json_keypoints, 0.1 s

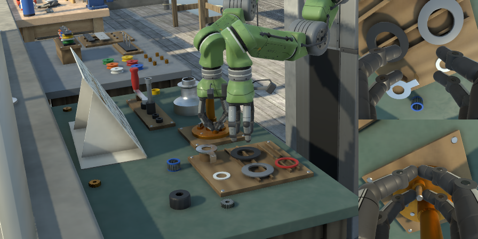R 497 42 56, 0 0 -100, 72 -69 0, 0, tips 18 -7 146, 18 6 146, -18 12 147, -18 -10 147. L 581 252 110, 0 0 -100, 77 64 0, 42, tips 18 29 147, 18 -29 147, -18 -29 147, -18 29 147. Base. Camera 1571 1319 686, -56 -76 -34, -79 61 -7
{"right": {"points": [497.7, 42.3, 176.1, 490.3, 49.4, 56.2, 504.7, 35.6, 56.1], "thumb": [18.4, -6.7, 145.7], "index": [18.4, 6.5, 145.8], "middle": [-18.4, 11.9, 147.0], "ring": [-18.4, -9.8, 147.3]}, "left": {"points": [581.6, 252.7, 230.1, 605.4, 272.3, 110.0, 557.4, 232.4, 110.2], "thumb": [18.4, 29.3, 146.6], "index": [18.4, -29.1, 146.5], "middle": [-18.4, -29.1, 146.5], "ring": [-18.4, 29.4, 146.5]}, "base": [0.0, 0.0, 0.000]}

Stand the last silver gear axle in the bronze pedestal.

{"right": {"points": [497.4, 42.3, 176.4, 490.3, 49.3, 56.4, 504.7, 35.4, 56.4], "thumb": [18.4, -7.7, 145.7], "index": [18.4, 6.5, 144.8], "middle": [-18.4, 6.9, 145.0], "ring": [-18.4, -5.8, 145.3]}, "left": {"points": [581.6, 252.3, 230.2, 605.3, 272.2, 110.1, 557.2, 232.2, 110.3], "thumb": [18.4, 29.2, 146.8], "index": [18.4, -29.5, 146.6], "middle": [-18.4, -29.5, 146.6], "ring": [-18.4, 29.7, 146.6]}, "base": [0.1, 0.0, 0.000]}
